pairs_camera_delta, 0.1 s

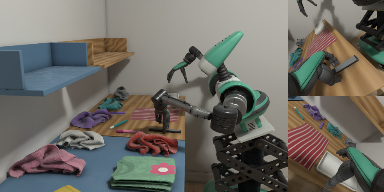R 227 -100 1827, 0 97 23, -99 -3 15, 96, tips 15 -12 123, 21 106 124, 4 106 125, -13 107 122, -28 104 102. L 109 172 1412, 0 97 23, -20 23 -95, 34, tips 15 -21 125, 24 -72 126, 6 -69 125, -10 -40 66, -22 -39 60. Base. Camera 511, 0 -97 -23

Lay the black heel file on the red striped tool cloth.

R: position x=-1 y=+0 z=+0 | L: position x=+0 y=+4 z=+0 rotation rx=-0.2 ry=+0.1 rz=+0.0 grip=-9 thumb thumb_x=+0 thumb_y=-4 thumb_z=+0 index index_x=-1 index_y=+6 index_z=+0 middle middle_x=+0 middle_y=+4 middle_z=+0 ring ring_x=+0 ring_y=+0 ring_z=+0 little little_x=+1 little_y=+0 little_z=-1 | base forward=+0 left=+0 turn_left=+0.0
